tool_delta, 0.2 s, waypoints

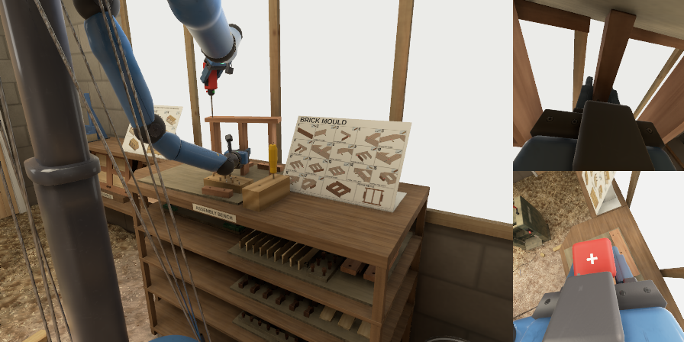R -198 38 1420, -51 70 51, 72 1 70, 46. L -61 348 1404, 32 0 95, -95 0 32, 22. Base. Camera 455, -1 30 95, 100 3 0

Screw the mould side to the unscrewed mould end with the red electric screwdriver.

R491501511499499501490 L501500501499501500478 B500500500
